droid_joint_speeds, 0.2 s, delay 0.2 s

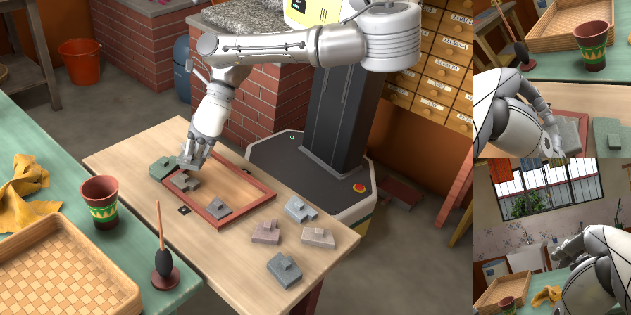R joints 40 60 -11 144 -137 68 -81, 512 -101 1009, 42 75 -51, 89 -23 39, 104, tips 9 -10 133, 25 112 135, 7 113 135, -11 113 131. L joints 82 58 -87 103 -130 76 -56, 663 213 749, 20 -19 -96, -69 -72 0, 2, tips 18 -38 122, 20 -63 124, 7 -48 68, -11 -46 60. Torso joints 541. Camera 1040 878 1365, -47 -62 -63, -81 58 4

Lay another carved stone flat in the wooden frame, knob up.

[0.00, 0.00, 0.00, 0.00, 0.00, 0.00, 0.00, 0.00, 0.000, 0.000, 0.000, 0.000, 0.000, 0.000, 0.000, 0.000, 0.000, 0.000, 0.000, 0.000, -0.13, 0.66, -0.10, 0.20, 0.12, -0.90, -0.86, 1.00, 0.000, 0.000, 0.000, 0.000, 0.000, 0.000, 0.000, 0.000, 0.000, 0.000, 0.000, 0.000, 0.000]
